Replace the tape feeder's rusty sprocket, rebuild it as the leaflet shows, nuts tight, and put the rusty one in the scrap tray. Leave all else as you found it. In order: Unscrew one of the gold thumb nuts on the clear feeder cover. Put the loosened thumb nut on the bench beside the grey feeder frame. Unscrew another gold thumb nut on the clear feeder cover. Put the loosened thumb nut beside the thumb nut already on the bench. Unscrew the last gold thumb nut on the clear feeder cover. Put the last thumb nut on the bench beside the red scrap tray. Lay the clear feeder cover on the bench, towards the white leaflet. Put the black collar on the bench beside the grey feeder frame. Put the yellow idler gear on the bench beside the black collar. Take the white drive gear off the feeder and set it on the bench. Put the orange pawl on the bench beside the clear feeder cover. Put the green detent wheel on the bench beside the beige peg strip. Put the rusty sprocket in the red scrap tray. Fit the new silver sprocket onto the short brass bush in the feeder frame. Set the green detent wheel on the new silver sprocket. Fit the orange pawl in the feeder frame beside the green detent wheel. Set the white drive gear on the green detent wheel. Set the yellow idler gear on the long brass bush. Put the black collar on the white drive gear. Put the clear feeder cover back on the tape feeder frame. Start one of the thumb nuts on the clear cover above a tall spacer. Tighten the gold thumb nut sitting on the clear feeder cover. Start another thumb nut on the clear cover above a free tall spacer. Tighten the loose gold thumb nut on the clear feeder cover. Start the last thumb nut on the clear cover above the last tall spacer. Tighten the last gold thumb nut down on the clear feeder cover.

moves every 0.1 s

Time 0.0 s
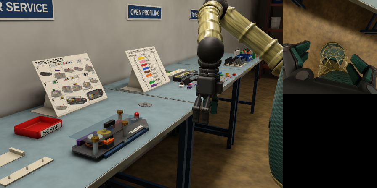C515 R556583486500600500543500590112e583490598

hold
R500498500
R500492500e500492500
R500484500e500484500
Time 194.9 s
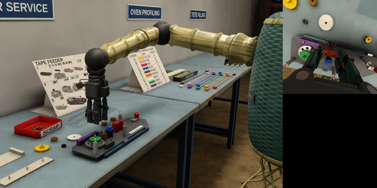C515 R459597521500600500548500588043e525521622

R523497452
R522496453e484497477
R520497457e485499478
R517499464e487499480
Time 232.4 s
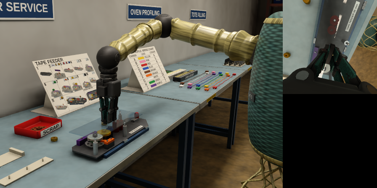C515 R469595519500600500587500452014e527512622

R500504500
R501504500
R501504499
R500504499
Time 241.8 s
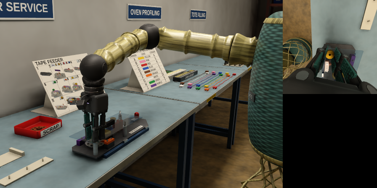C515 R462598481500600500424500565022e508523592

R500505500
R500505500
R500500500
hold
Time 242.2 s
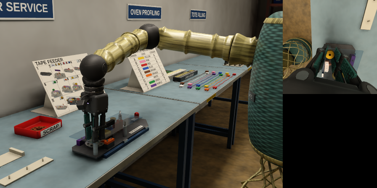C515 R462598481500600500424500565022e508523592

hold
hold
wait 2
R500500500500516500506
R500500500500534500500
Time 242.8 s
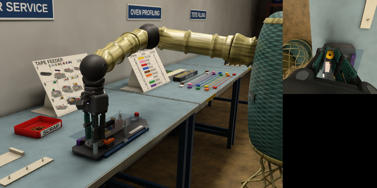C515 R462598481500600500431500572022e508522592

R500500499500543500500
R500500499500548500500
R500500499500551500500e500497499
R500500500500551500500
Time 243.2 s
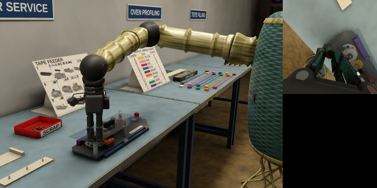C515 R462598481500600500495500600022e508520591

R500500500500550500500
R500500500500551500500
R500500499500551500500e500496499
R500500499500551500500
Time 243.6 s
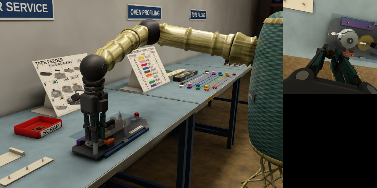C515 R462598481500600500566500575022e508518591

R500500499500551500500
R500500499500551500500
R500500499500551500500e501495500
R500500500500551500500
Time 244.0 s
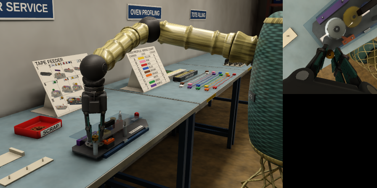C515 R462598481500600500600500506022e508515590

R500500500500550500500
R500500499500550500500
R500500499500551500500e500494497
R500500499500551500500
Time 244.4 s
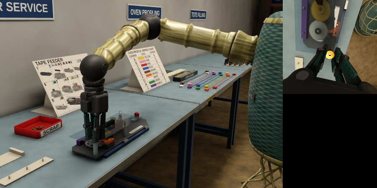C515 R462598481500600500576500435022e509512589

R500500500500551500500
R500500500500551500500
R500500500500551500500
R500500500500551500500e500493496
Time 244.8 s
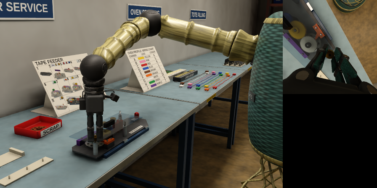C515 R462598481500600500509500400022e509507588

R500500500500551500500
R500500500500551500500
R500500500501551500500
R500500500501551500500
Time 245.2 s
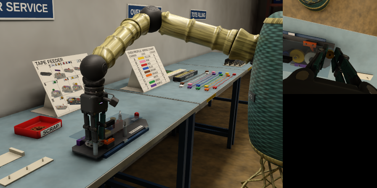C515 R462598481500600500436500423022e510503586

R500500500500550500500e501491495
R500500500500547500500
R500500500501542500500
R500500500501527500500
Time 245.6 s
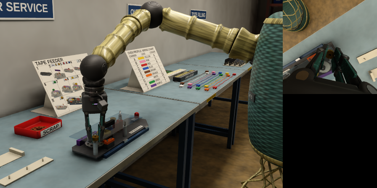C515 R462598481500600500401500483022e510498583

R500500500500511500500
hold
hold
R500500500500484500514
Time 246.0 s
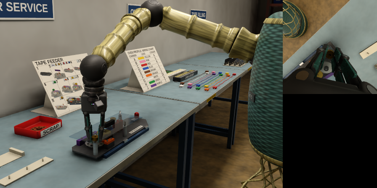C515 R462598481500600500400500493022e510497583

R500500500500467500508
R500500500500456500500e498513506
R500500500500451500500
R500500499500450500500
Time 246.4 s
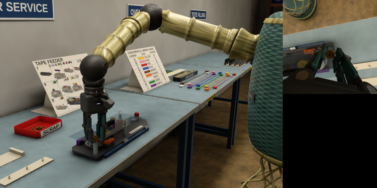C515 R462598481500600500423500437030e510502585

R501500499500449500500
R501500499500449500500e499513506
R500500500500449500500
R500500501500449500500
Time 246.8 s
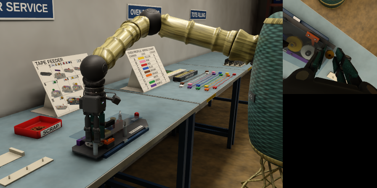C515 R462598481500600500489500401030e509507587

R500500500500449500500
R500501499500450500500
R500500499500450500500e499511504
R500500500500449500500
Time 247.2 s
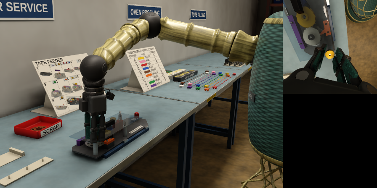C515 R462598481500600500562500421030e509511589

R500500500500449500500
R500500500500449500500
R500500500500449500500e500509504
R500500500500449500500
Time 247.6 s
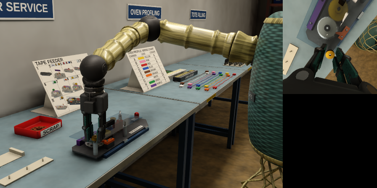C515 R462598481500600500599500487030e508514590

R501500499500449500500
R501500499500449500500
R500500500500449500500e499509501
R500499500500450500500
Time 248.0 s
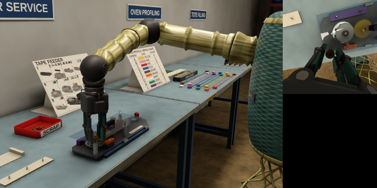C515 R462598481500600500579500561030e508518591

R500500500500450500500
R500500500501449500500
R500500499501449500500e499507500
R500500499500449500500
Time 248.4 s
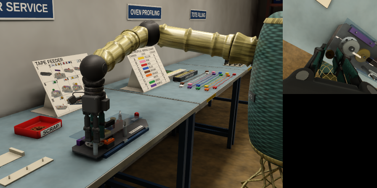C515 R462598481500600500514500599030e508520591

R500500500500449500500
R500499500500449500500
R501500499500453500500e500507502
R500500500500459500500
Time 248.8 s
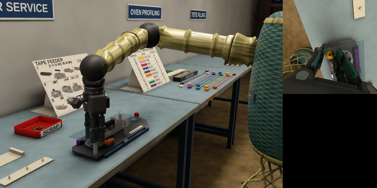C515 R462598481500600500443500582030e508522592

R500500500500473500500
R500500500500489500500
R501500499
hold
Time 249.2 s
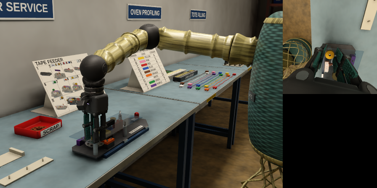C515 R462598481500600500424500565030e508523592

R500500500500501500489
R500500500500512500500
R500500500501527500500
R500500500500540500500
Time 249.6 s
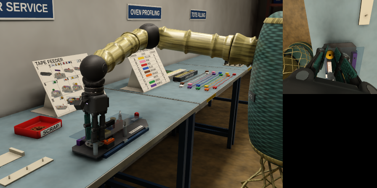C515 R462598481500600500439500579022e508522591

R500500500500547500500e500497499
R500500500500550500495
R500500500500551500500
R500500500500551500500e500496499
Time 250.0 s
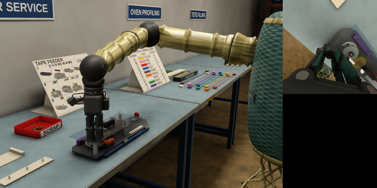C515 R462598481500600500508500600022e508520591

R500500500500551500500
R501500500500551500500
R501500499500551500500
R500500499500551500500e500495498
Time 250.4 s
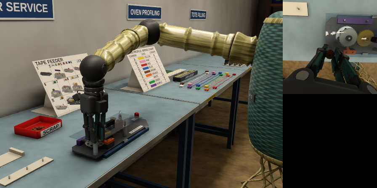C515 R462598481500600500576500565022e508517591

R500500499500551500500
R500500499500551500500
R500500499500551500500e500495498
R500500499500551500500
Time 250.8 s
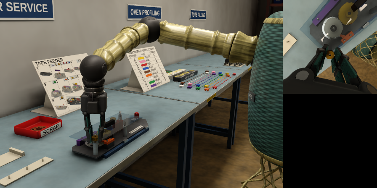C515 R462598481500600500600500493022e508515590

R500500499500551500500
R500500499500551500500
R500500499500550500500e500494497
R500500499500550500500
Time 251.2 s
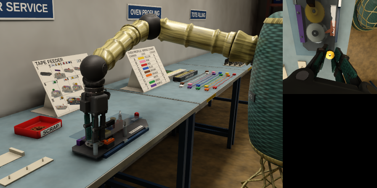C515 R462598481500600500566500425022e509511589

R500500499500551500500
R500500499500551500500
R500500499500551500500e500492496
R500500499500551500500
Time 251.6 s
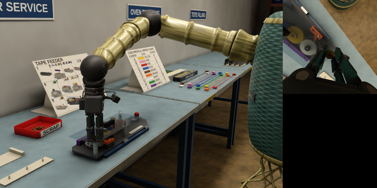C515 R462598481500600500495500400022e509507588

R500500500500551500500
R500500500501551500500
R500500500500551500500e501491495
R500500500500551500500
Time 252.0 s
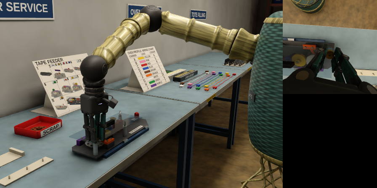C515 R462598481500600500426500432022e510503586

R500500500501549500500
R500500500501544500500
R500500500500532500500
R500500500500516500500
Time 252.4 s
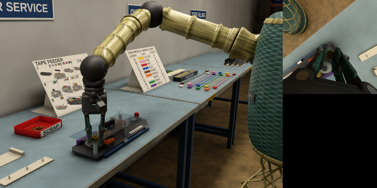C515 R462599481500600500401500489022e510498583

hold
hold
R500500500500483500514e499508505
R500500500500466500508
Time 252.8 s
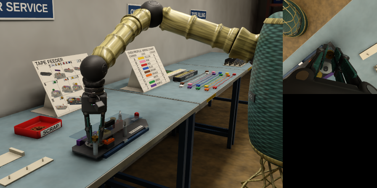C515 R462598481500600500401500483027e510499584

R500500500500456500500
R500500499500452500500
R500500499500450500500
R500500500500449500500e498513504
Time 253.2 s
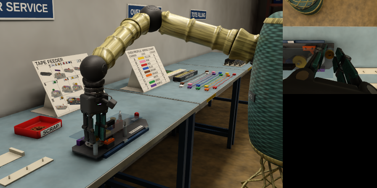C515 R462599481500600500436500423030e509504586

R500499500500449500500
R500500500500449500500
R501499500500449500500
R501500500500450500500e499513505
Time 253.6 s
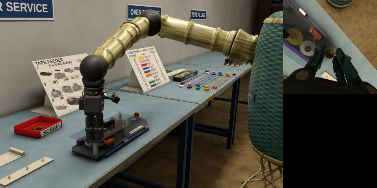C515 R462598481500600500508500400030e509508588

R500501500500449500500
R500501500500449500500
R500500499500449500500
R500499499500449500500
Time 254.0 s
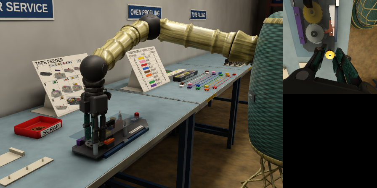C515 R462598481500600500576500435030e508512589

R500500500500450500500
R500500500500450500500e499510502
R501500500500449500500
R500500500500449500500
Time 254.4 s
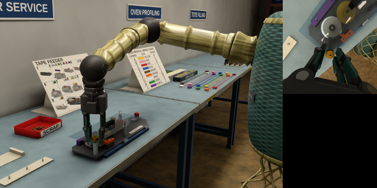C515 R462598481500600500600500507030e508516590

R500500500500449500500
R500500499500449500500e499509501
R500500500500449500500
R500500500500450500500
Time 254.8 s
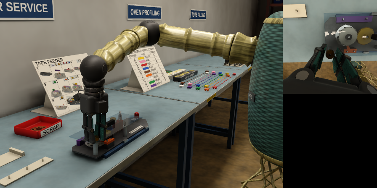C515 R462599481500600500566500575030e508519591

R501500500500450500500
R501500499500449500500e499507500
R500499499500449500500
R499500500501449500500
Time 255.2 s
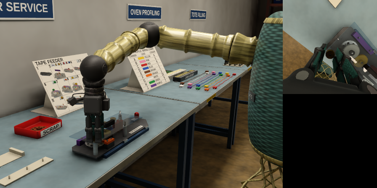C515 R462598481500600500495500600030e508521592

R500500500501449500500
R501500499500453500500e500508502
R500500500500459500500
R500500500500473500500
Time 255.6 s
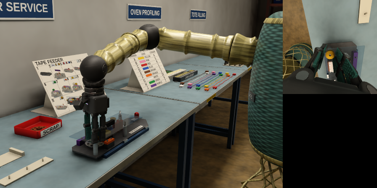C515 R462599481500600500431500573030e508523592

R500499499500489500500
hold
hold
hold
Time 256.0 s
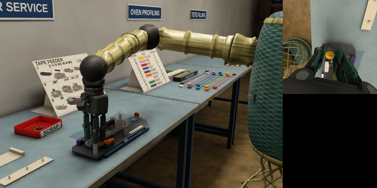C515 R462598481500600500424500566030e508523592

hold
R501500500500516500489
R500500500500533500500
R500500500500543500500
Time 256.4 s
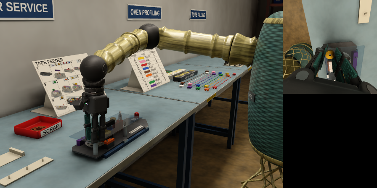C515 R462599481500600500443500582023e508522592

R500500500500548500500
R500500500500551500500e500496499
R500500500500551500495
R500500500500551500500
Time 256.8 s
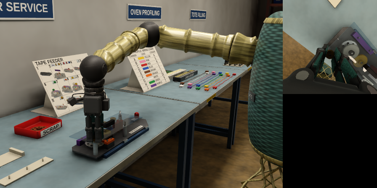C515 R462599481500600500514500599022e508520591

R500500500500551500500e500497499
R500500500500551500500
R500500500500551500500
R500500499500551500500
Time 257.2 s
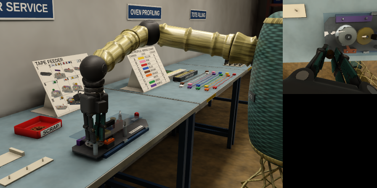C515 R462599481500600500580500560022e508518591

R500500499500551500500e500495498
R500500500500551500500
R500500500500550500500
R500500500500551500500e500494498
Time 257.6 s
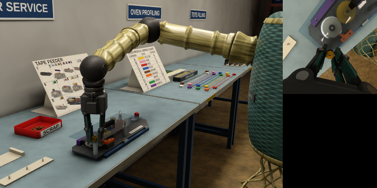C515 R462599481500600499599500487022e508515590

R500500499500551500500
R500500499501551500500
R500500499501551500500
R500500500500551500500e501494499
